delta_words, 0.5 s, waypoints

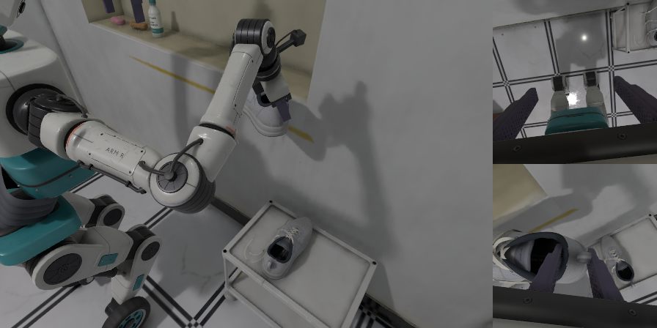R 105 391 640, 33 85 41, 32 31 -89, 40. L -331 210 830, 0 100 0, 79 0 -61, 128. Camera 1369, 1 68 73, 100 -2 0

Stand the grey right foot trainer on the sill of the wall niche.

R right 23 up 49 away 106 ccw 3 tipright 3 close 10 L right 0 tipaway 0
